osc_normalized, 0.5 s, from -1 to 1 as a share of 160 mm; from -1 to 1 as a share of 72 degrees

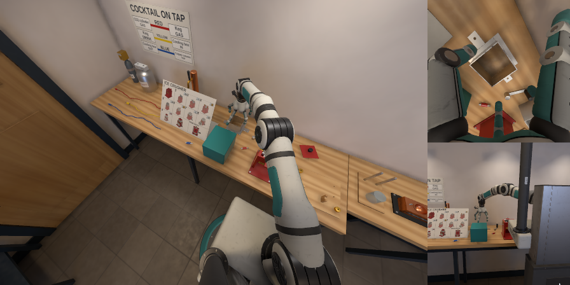R 703 421 126, 14 0 -99, 1 -100 0, 128, tips 0 -72 147, 112 -36 130, 43 58 147, -42 58 147, -113 -36 129. Base. Camera 4 225 839, 48 27 -83, 50 -87 0

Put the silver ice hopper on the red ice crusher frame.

[-0.002, -0.010, -0.425, -0.001, 0.001, 0.007, -0.62, 0.000, 0.000, 0.000, 0.000, 0.000, 0.000, 0.000, 0.000, 0.000, 0.000, 0.000, 0.000, 0.000, 0.000, 0.000, 0.000, 0.000, 0.000]
